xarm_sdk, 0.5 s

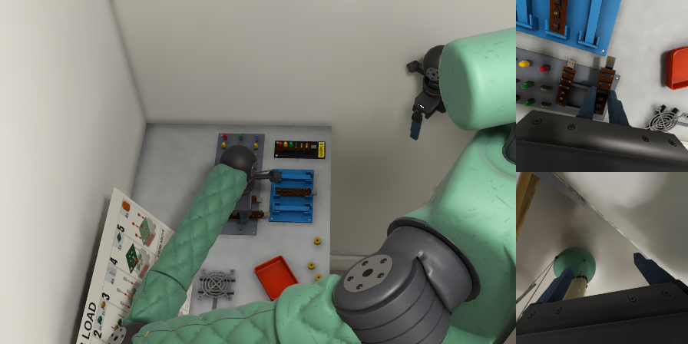R 424 -465 978, 1 1 -100, 1 -100 -1, 110. L 627 25 905, 0 0 -100, -66 75 0, 22. Base. Camera -105 630 2359, 44 -40 -80, -73 -68 -6
right.set_servo_cartesian([424.4, -464.8, 978.3, -179.5, -0.5, 0.6])
right.set_gripper_position(850)
left.set_servo_cartesian([626.7, 24.9, 905.0, 179.9, 0.1, -138.5])
left.set_gripper_position(168)
base.move(0.0, 0.0, 0.0)

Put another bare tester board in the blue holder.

right.set_servo_cartesian([424.3, -465.1, 977.9, -179.4, -0.5, 0.6])
left.set_servo_cartesian([573.0, -64.9, 897.4, 180.2, 0.1, -140.6])
left.set_gripper_position(111)
